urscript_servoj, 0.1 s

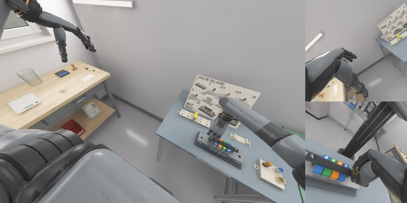R joints 63 34 -71 64 104 -97 -126, 542 -147 108, 2 0 -100, -97 24 -2, 18, tips 16 30 123, 25 65 125, 6 64 123, -13 40 64. L joints -40 75 85 120 101 -98 11, 330 509 552, 0 0 -100, -100 0 0, 96, tips 17 13 122, 29 -106 123, 6 -107 125, -18 -107 121. Torso joints 817. Base. Camera 120 41 721, 58 35 -73, 51 -86 0
servoj([1.1004, 0.5872, -1.2325, 1.1124, 1.8187, -1.7009, -2.2024]) # right
rq_move(207) # right
set_thumb([0.016, 0.030, 0.123]) # right
set_index([0.025, 0.065, 0.125]) # right
set_middle([0.006, 0.064, 0.123]) # right
set_ring([-0.013, 0.040, 0.064]) # right
servoj([-0.6923, 1.3165, 1.4810, 2.0991, 1.7611, -1.7054, 0.1921]) # left
rq_move(0) # left
set_thumb([0.017, 0.013, 0.122]) # left
set_index([0.029, -0.106, 0.123]) # left
set_middle([0.006, -0.107, 0.125]) # left
set_ring([-0.018, -0.107, 0.121]) # left
set_torso([0.817])
set_base([0.000, 0.000, 0.0000])

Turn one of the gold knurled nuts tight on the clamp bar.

servoj([1.0150, 0.7351, -1.1534, 1.2555, 1.9129, -1.4686, -1.7959]) # right
rq_move(246) # right
set_thumb([0.018, 0.042, 0.119]) # right
set_index([0.024, 0.057, 0.123]) # right
set_middle([0.006, 0.060, 0.121]) # right
set_ring([-0.013, 0.040, 0.061]) # right
servoj([-0.6924, 1.3169, 1.4814, 2.0974, 1.7612, -1.7061, 0.1910]) # left
set_base([0.000, 0.000, 0.0001])
